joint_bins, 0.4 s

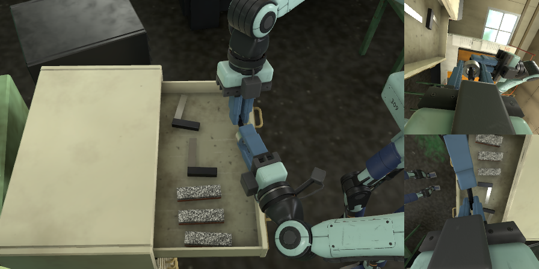R joints -3 50 34 54 -38 79 -64, 538 -32 195, 8 20 -98, 99 6 9, 11. L joints 22 55 27 74 56 65 -36, 536 19 185, 13 -99 0, 0 0 100, 39. Torso joints 333. Camera 724 465 880, -12 -56 -82, -98 21 0

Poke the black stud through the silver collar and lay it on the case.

127 128 128 127 128 128 128 0 128 128 128 128 128 128 128 178 128
